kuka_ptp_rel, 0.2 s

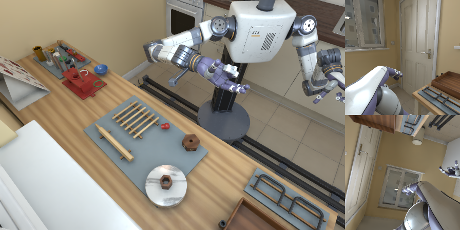R joints 49 74 -25 107 -52 22 -11, 601 -320 473, 70 27 66, 31 73 -62, 96, tips 15 -12 123, 23 106 124, 6 106 125, -10 40 67, -21 39 60. L joints 32 21 -17 136 8 -88 65, 554 150 258, 60 -44 -67, -79 -44 -42, 96, tips 15 12 123, 23 -106 124, 6 -106 125, -10 -40 66, -21 -39 60. Torso joints 605. Base. Camera 1031 -518 850, -62 4 -78, 7 100 0

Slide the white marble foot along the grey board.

R: PTP_REL {A1 -1.48, A2 -3.25, A3 -1.51, A4 -5.25, A5 14.23, A6 -14.37, A7 8.10}
L: PTP_REL {A1 -0.05, A2 0.01, A3 0.01, A4 0.07, A5 -0.01, A6 0.00, A7 0.01}
